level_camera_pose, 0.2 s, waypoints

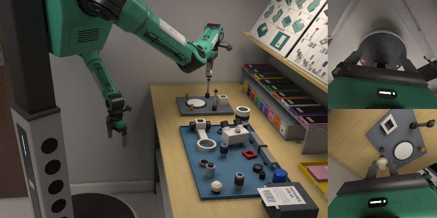R 237 535 1567, -2 100 0, -37 -1 -93, 32. L -221 842 1400, 0 100 0, 68 0 -73, 110. Base. Camera 1494, 1 43 90, 100 -2 0
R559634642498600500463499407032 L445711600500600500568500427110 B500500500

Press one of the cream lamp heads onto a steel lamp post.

R559635642498600500463499407000
